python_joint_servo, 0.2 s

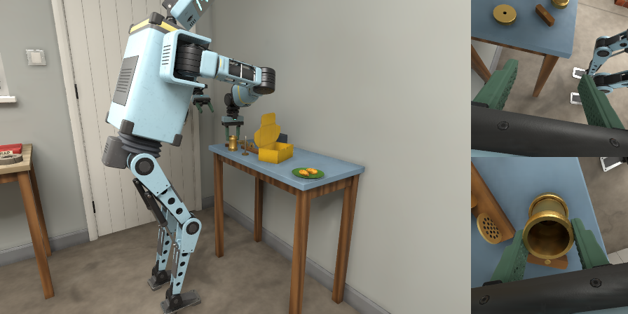R joints 99 10 -107 97 77 -73 -169, 398 6 816, -1 0 -100, -98 19 1, 49. L joints 49 75 -40 102 125 -69 -81, 411 325 935, 0 -77 -64, -100 -1 1, 70. Torso joints 457. Base. Camera -424 -1254 1140, 53 80 -28, 83 -55 0
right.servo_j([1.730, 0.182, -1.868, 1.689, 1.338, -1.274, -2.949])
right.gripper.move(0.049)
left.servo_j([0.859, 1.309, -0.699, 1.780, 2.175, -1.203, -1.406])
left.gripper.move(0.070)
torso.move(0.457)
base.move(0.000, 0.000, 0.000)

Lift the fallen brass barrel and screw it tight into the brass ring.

right.servo_j([1.719, 0.185, -1.858, 1.687, 1.330, -1.281, -2.848])
right.gripper.move(0.039)
